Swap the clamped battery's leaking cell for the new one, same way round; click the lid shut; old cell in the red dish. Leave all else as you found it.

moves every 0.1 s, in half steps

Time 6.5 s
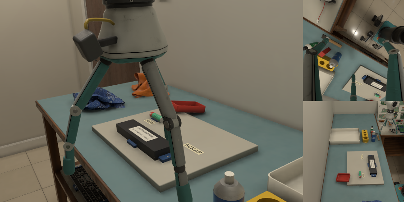C518 R488550335500600500446500584175t500404700i583548700m417548700e449469256

R496498501
B499502506
B495508521
B490515538
B488519546
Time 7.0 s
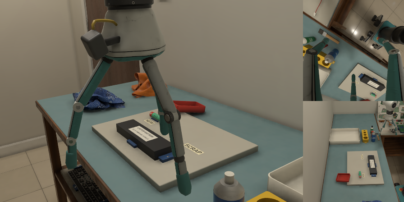C518 R487551344500600500440500580175t500404700i583548700m417548700e453469261

R494494510 B489517542
B494510526
hold
hold
hold
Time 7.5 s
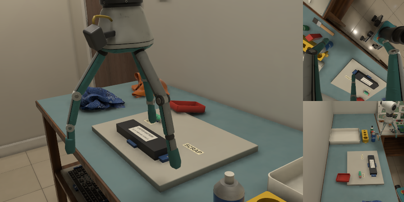C518 R485550353500600500435500576175t500404700i583548700m417548700e456470269

hold
hold
R493496505
hold
hold
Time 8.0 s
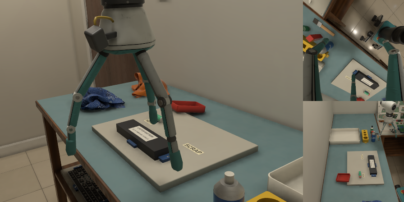C518 R485550353500600500435500576175t500404700i583548700m417548700e457469269

hold
hold
R498496500
R496482501t500506500i495497500m505497500
R497466505500498500500t500512500i490494500m510494500
R494454517500492500500t500512500i490494500m510494500
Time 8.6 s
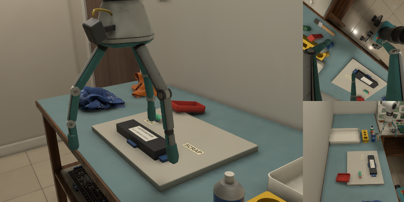C518 R485547353500600500435500576161t500413700i575543700m425543700e456469269

R494452533500484500500t500511500i491495500m509495500
R493464553500474500500t500511500i490495500m510495500
R491478566500466500500t500511500i490495500m510495500e592526538
R490488574500462500500t500510500i491495500m509495500e600524549
R491494580500460500500t500508501i491494501m509494501e573478559
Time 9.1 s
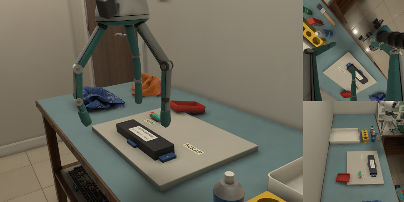C518 R484542365500600500420500560128t500430700i561536700m439536700e471471276

R490496586500458500500t500500499i500500499m500500499e536418572
R486498591500454500500t500503500i496498500m504498500e514386587
R484504603502448500500t500514500i483490500m517490500e522396602
R486514617502440500500t500501500i500499500m500499500e543418619
R486526629502434500500t500496500i505503500m495503500
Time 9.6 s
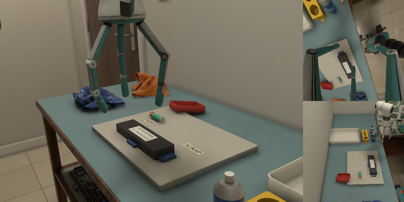C518 R481543386500600499404501526109t500437700i552530700m448530700e478449298

R486536631502432500500
R485548627504434501500e564480641
R484556619504438501500e578518628
R487562613504440501500e589554621
R489566611502442500500e595578616
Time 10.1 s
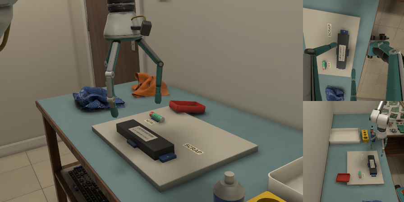C518 R479554412500600499402500479124t500432700i559535700m441535700e492444330

R488564605502446500500e586588609
R487558597502450500500e568582600
R489546578504460499500e549568574
R492534556502470500500e534556554
R493520533502482500500e524542527
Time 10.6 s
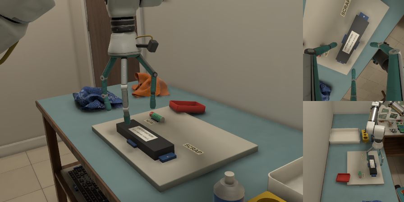C518 R477565430500600499414500449124t500432700i559535700m441535700e505459352

hold
hold
R498498500
hold
hold
hold
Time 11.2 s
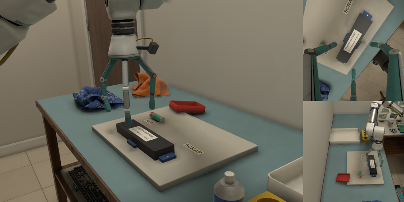C518 R477566431500600500415500447124t500432700i559535700m441535700e507462354

hold
R494496501
hold
hold
R496496501
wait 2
R505514493t500502500i498499500m502499500
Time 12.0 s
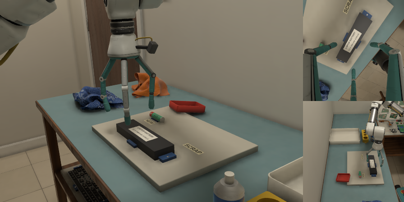C518 R476566431500600500415500447124t500432700i559535700m441535700e507462354

R514530488t500508500i494496500m506496500
R523556479t500511500i491494500m509494500
R527568476t500500499i499499500m501499500
R521570479t500510500i487492500m513492500e519540489
R511558490t500502500i499500500m501500500e516536500
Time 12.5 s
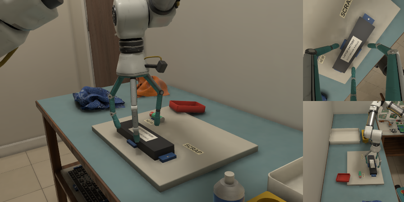C518 R481578427500600500415500447100t500443700i548528700m452528700e509467352

R502536498t500504500i497499499m503499499
R498516500
hold
hold
hold
R496500501t500503500i497498500m503498500
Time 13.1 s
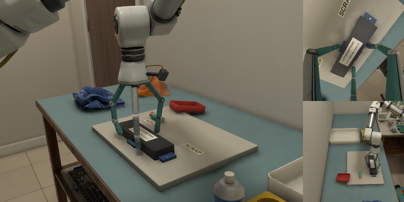C518 R482582427500600500415500447101t500443700i549529699m451529699e510470353

Rt500505500i495497500m505497500
R496500501t500505500
Rt500505500i496497500m504497500
Rt500505500i496497500m504497500
R498498500t500505500i496497500m504497500
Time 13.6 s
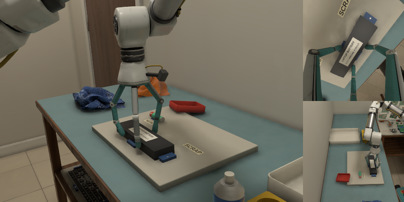C518 R482582427500600500415500447085t500451700i543524699m458524699e510470353

Rt500505500i496498500m504498500
Rt500505500i496498500m504498500
Rt500499500i496498500m504498500
Rt500499500i496498500m504498500
Ri496497500m504497500
Ri496497500m504497500
Ri496497500m499500500
Ri496497500m499500500
Ri496497500
Ri496497500
Ri496497500
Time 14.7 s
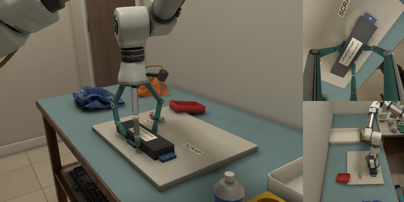C518 R482582427500600500415500447076t500452700i535521700m463522699e510470353

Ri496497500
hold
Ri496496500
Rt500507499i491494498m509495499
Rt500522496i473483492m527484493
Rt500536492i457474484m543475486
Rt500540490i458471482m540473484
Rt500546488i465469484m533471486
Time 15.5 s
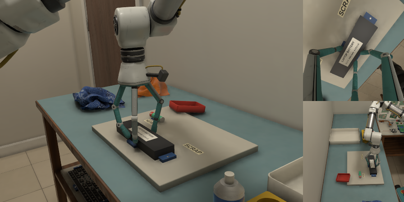C518 R482582427500600500415500447052t500455699i516520696m482520696e510470353

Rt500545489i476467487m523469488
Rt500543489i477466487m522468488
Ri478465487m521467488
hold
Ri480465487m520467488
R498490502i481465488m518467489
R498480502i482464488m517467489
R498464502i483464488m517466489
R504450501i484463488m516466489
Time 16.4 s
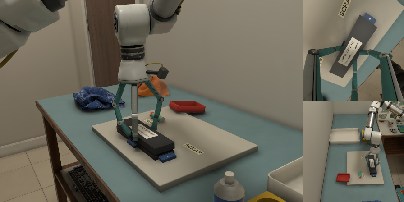C518 R482580427500600500415500447051t500452699i516517697m481517697e510469352

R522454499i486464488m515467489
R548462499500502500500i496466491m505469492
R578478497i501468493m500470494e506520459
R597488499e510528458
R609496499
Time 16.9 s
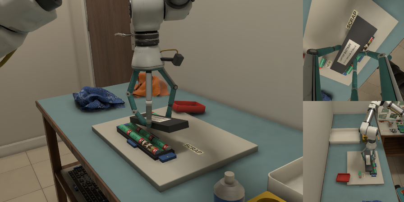C518 R493573427500600500415500448045t500449698i510514695m487513696e510469346

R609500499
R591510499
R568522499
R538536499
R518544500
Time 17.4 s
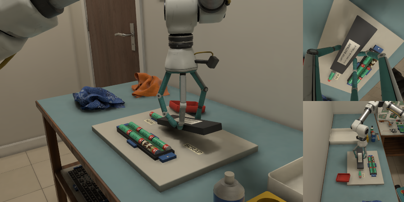C518 R512577427499600500415499448045t500449698i510514696m487513696e512473343

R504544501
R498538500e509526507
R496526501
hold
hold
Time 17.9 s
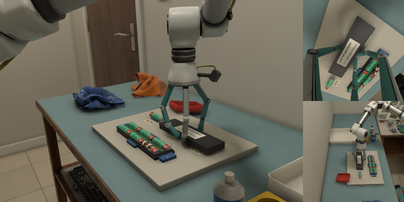C518 R513584427500600500415500448045t500449698i511514696m488514695e513477344

hold
Rt500538493i495479494m504480496
R496496501t500513499i498493499m501494499
R496494501t500499500i501500500m499500500
R496490501i502500500m498500500
R498476500t500498500i502500500m497500501
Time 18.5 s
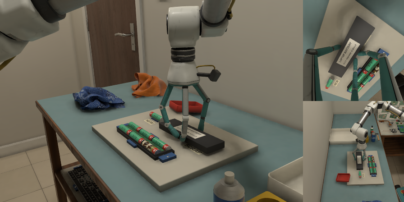C518 R512584427500600500415500448049t500446699i512515697m488515695e513477344

R498460500t500499500i503501500m497501501
R498448500t500496500i509503500m491503501
R496446501t500490501i523508502m476509503
R496460501t500485501i530511502m469512503
Rt500484500i531513502m470512502
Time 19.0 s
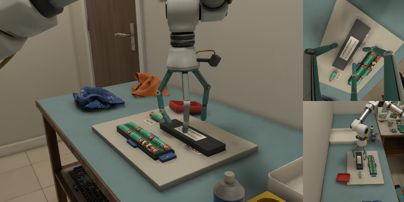C518 R512574427500600500415500448093t500433700i538524699m460525699e511473343

Rt500484500i524511501m477510501
Rt500489500i517508500m485508500
Rt500495500i509504500
Rm496502500
Rt500499501i505503501m495502501
Rt500493501i512507501m488506501
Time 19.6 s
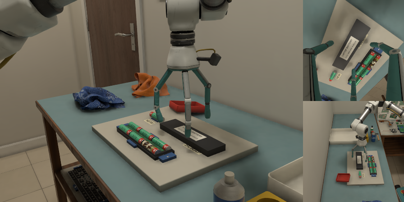C518 R512574427500600500415500448134t500420699i560535700m440535700e511473343

Rt500487500i519511500m481511500
Rt500486499i519511499m481511499
hold
hold
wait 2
R496498499t500504500i497498500m503498500
